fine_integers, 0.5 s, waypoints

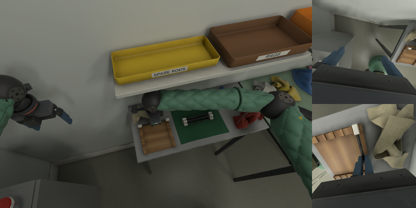R 739 170 40, 0 0 -100, 100 3 0, 6. L 728 562 239, 0 0 -100, 0 -100 0, 110. Base. Camera 417 211 748, 52 -9 -85, -21 -98 -3
73925,17014,4015,-21895,-22494,52,636,72822,56216,23910,31404,3,-27,11000,0,0,0

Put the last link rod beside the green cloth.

70983,-1542,5443,-21907,-22499,8,36,72822,56186,23925,31412,3,-14,11000,-8,0,0
